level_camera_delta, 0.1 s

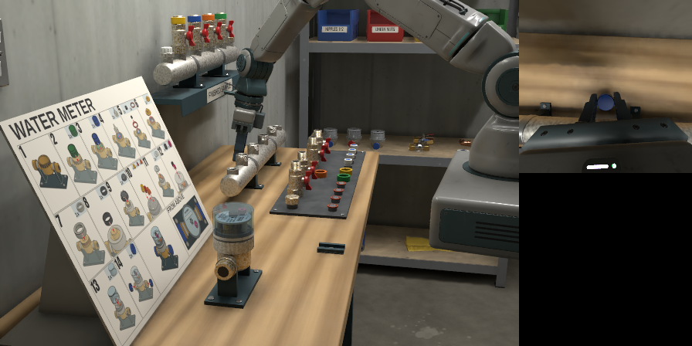R -54 367 1466, -19 98 2, 10 0 99, 30. Camera 401, 0 27 96, 100 1 0

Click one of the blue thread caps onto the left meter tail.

R502468494500500507484
